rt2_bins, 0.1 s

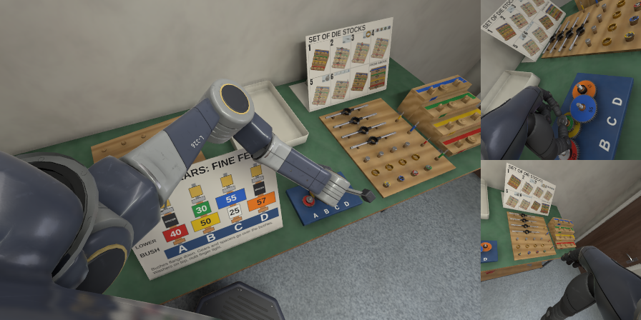R 432 -402 451, 0 0 -100, 100 0 0, 96, tips 15 -12 123, 21 106 124, 4 106 125, -13 107 122, -28 104 102. L 524 -62 52, 0 0 -100, -99 -12 0, 8, tips 18 -31 107, 18 -62 108, 7 -45 63, -11 -42 56, -22 -42 51. Base. Head 24 56. Camera 99 26 739, 52 23 -83, 40 -92 0

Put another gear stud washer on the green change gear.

0 128 128 128 128 128 128 0 128 128 128 128 128 128 128 128 128 128 128 128 128 128 128 128 128 125 128 128 128 255 128 128 128 128 128 128 128 128 128 128 128 128 128 128 128 128 128 128 128 128
